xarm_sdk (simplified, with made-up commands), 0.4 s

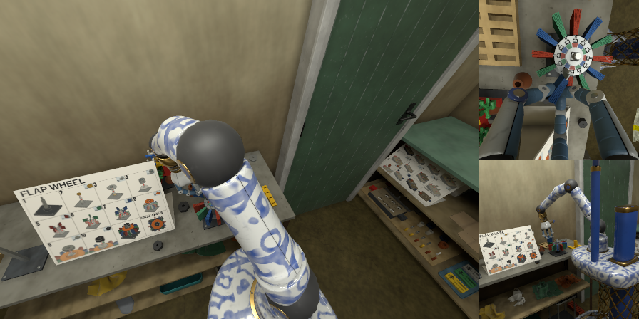R 461 168 151, -4 -21 -98, -90 44 -6, 7, tips 0 -16 145, 6 7 143, -7 7 143. Base. Camera 17 127 748, 67 -21 -72, -30 -96 0
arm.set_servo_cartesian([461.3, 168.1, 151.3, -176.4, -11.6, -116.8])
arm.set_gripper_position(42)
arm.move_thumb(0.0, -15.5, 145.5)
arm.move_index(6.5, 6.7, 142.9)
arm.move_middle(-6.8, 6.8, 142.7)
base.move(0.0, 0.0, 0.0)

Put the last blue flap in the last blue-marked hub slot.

arm.set_servo_cartesian([463.6, 168.6, 143.1, -176.8, -12.1, -117.9])
arm.set_gripper_position(0)
arm.move_thumb(0.0, 1.4, 136.5)
arm.move_index(-5.6, -5.3, 132.9)
arm.move_middle(5.5, -3.6, 133.1)
